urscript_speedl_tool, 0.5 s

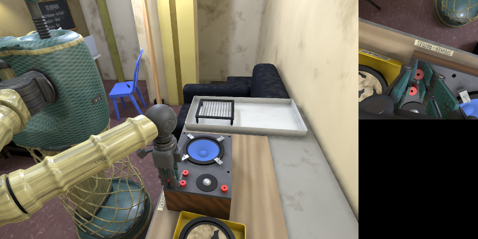R -74 526 442, 0 100 0, 22 0 98, 15. Base. Camera 1551, -5 56 83, 100 8 0

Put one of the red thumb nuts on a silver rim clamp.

speedl(in_tool([-0.027, 0.129, -0.080, 0.01, 0.01, -0.69]), a=5)
rq_move(254)
set_base([0.000, 0.000, 0.000])
